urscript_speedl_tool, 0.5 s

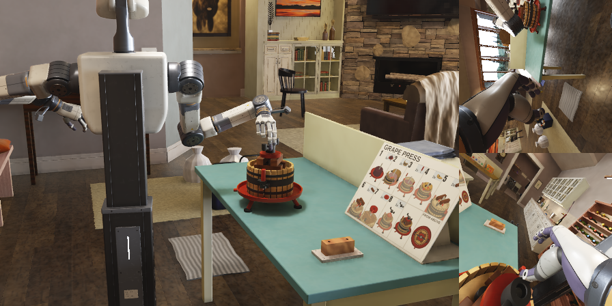R 161 441 1828, 2 88 -47, 4 -47 -88, 77, tips 21 1 124, 24 93 126, 6 94 126, -10 40 66, -21 40 59. L -661 433 2094, 10 78 62, -99 2 13, 32, tips 15 -23 125, 23 -70 125, 7 -71 126, -10 -40 66, -22 -39 60. Base. Camera 714, 0 25 97, 100 0 0

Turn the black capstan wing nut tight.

speedl(in_tool([-0.024, -0.093, -0.045, 0.00, 0.00, 0.00]), a=5) # right
rq_move(51) # right
set_thumb([-0.007, -0.002, 0.001]) # right
set_index([0.000, 0.000, 0.000]) # right
set_middle([0.000, 0.000, 0.000]) # right
set_ring([0.000, 0.000, 0.000]) # right
set_little([0.000, 0.000, 0.000]) # right
speedl(in_tool([0.000, 0.000, 0.000, 0.00, 0.00, 0.00]), a=5) # left
rq_move(170) # left
set_thumb([0.000, 0.000, 0.000]) # left
set_index([0.000, 0.000, 0.000]) # left
set_middle([0.000, 0.000, 0.000]) # left
set_ring([0.000, 0.000, 0.000]) # left
set_little([0.000, 0.000, 0.000]) # left
set_base([0.000, 0.000, 0.000])
